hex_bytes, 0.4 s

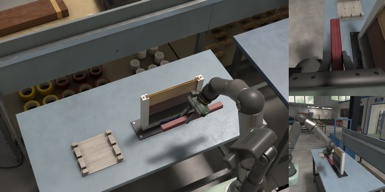R 210 1554 1047, -59 76 -29, -44 0 90, 30. Base. Camera 2505, 1 80 60, 100 -1 0

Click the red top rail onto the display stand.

AC8ADC5C87F681281FFF9800800800
